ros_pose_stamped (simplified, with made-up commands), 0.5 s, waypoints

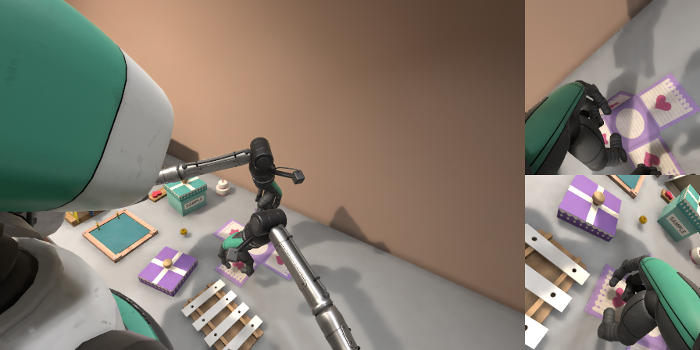R 404 55 35, -3 -15 -99, 8 98 -16, 21, tips 17 24 106, 21 78 121, 6 44 75, -10 40 66, -22 40 59. L 535 55 121, -39 2 -92, -92 2 39, 17, tips 17 -24 106, 17 -69 108, 6 -43 74, -10 -40 66, -21 -39 60. Base. Camera 53 -205 628, 73 42 -54, 53 -85 6
right_pose: {position: {x: 0.4045, y: 0.0550, z: 0.0349}, orientation: {x: -0.042, y: -0.996, z: 0.078, w: 0.010}}
right_gripper: {position: 0.0213}
right_thumb: {thumb_x: 0.0172, thumb_y: 0.0243, thumb_z: 0.1062}
right_index: {index_x: 0.0207, index_y: 0.0776, index_z: 0.1212}
right_middle: {middle_x: 0.0060, middle_y: 0.0436, middle_z: 0.0745}
right_ring: {ring_x: -0.0102, ring_y: 0.0401, ring_z: 0.0661}
right_little: {little_x: -0.0215, little_y: 0.0395, little_z: 0.0594}
left_pose: {position: {x: 0.5352, y: 0.0551, z: 0.1213}, orientation: {x: 0.685, y: -0.700, z: -0.147, w: 0.137}}
left_gripper: {position: 0.0172}
left_thumb: {thumb_x: 0.0168, thumb_y: -0.0241, thumb_z: 0.1064}
left_index: {index_x: 0.0169, index_y: -0.0695, index_z: 0.1078}
left_middle: {middle_x: 0.0059, middle_y: -0.0432, middle_z: 0.0739}
left_ring: {ring_x: -0.0097, ring_y: -0.0404, ring_z: 0.0662}
left_little: {little_x: -0.0214, little_y: -0.0392, little_z: 0.0599}
base: {forward: 0.0000, left: 0.0000, turn_left: 0.000}

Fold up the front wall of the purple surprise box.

right_pose: {position: {x: 0.4059, y: 0.0528, z: 0.0399}, orientation: {x: -0.061, y: -0.996, z: 0.070, w: 0.007}}
right_gripper: {position: 0.0257}
right_thumb: {thumb_x: 0.0171, thumb_y: 0.0244, thumb_z: 0.1062}
right_index: {index_x: 0.0208, index_y: 0.0874, index_z: 0.1246}
right_middle: {middle_x: 0.0065, middle_y: 0.0436, middle_z: 0.0745}
right_ring: {ring_x: -0.0104, ring_y: 0.0401, ring_z: 0.0665}
right_little: {little_x: -0.0210, little_y: 0.0398, little_z: 0.0595}
left_pose: {position: {x: 0.5354, y: 0.0553, z: 0.1213}, orientation: {x: 0.685, y: -0.700, z: -0.147, w: 0.137}}
left_gripper: {position: 0.0170}
left_thumb: {thumb_x: 0.0167, thumb_y: -0.0246, thumb_z: 0.1065}
left_index: {index_x: 0.0169, index_y: -0.0702, index_z: 0.1081}
left_middle: {middle_x: 0.0058, middle_y: -0.0441, middle_z: 0.0742}
left_little: {little_x: -0.0210, little_y: -0.0392, little_z: 0.0602}
base: {forward: 0.0001, left: 0.0000, turn_left: 0.000}
